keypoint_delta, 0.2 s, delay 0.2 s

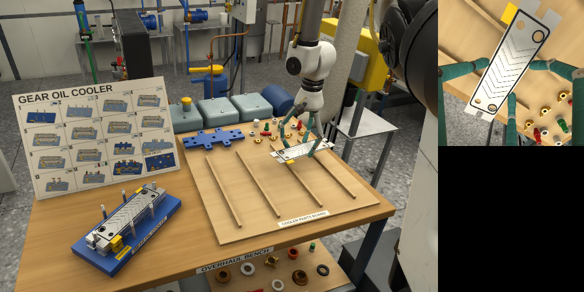R 266 562 825, 0 100 1, -45 0 89, 69, tips 0 -45 199, 32 21 199, -33 21 199. Base. Camera 1483, 0 56 83, 100 -1 0

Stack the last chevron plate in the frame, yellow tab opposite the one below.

R402464443530500556469501444t500511499i497491499m502492499 B500500500
